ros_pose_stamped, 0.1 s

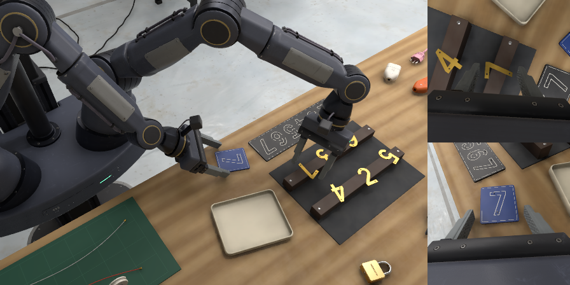R 351 308 18, 38 68 -62, 87 -49 0, 86. L 525 445 45, 7 -40 -91, -98 -19 1, 65. Camera 779 -92 784, -48 42 -77, 65 76 1
right_pose: {position: {x: 0.3511, y: 0.3081, z: 0.0176}, orientation: {x: -0.776, y: -0.457, z: -0.377, w: 0.219}}
right_gripper: {position: 0.0860}
left_pose: {position: {x: 0.5254, y: 0.4445, z: 0.0446}, orientation: {x: 0.755, y: -0.622, z: 0.156, w: 0.136}}
left_gripper: {position: 0.0646}

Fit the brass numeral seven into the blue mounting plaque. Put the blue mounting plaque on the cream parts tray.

right_pose: {position: {x: 0.3507, y: 0.3075, z: 0.0157}, orientation: {x: -0.776, y: -0.457, z: -0.377, w: 0.219}}
left_pose: {position: {x: 0.5257, y: 0.4444, z: 0.0423}, orientation: {x: 0.755, y: -0.622, z: 0.156, w: 0.136}}
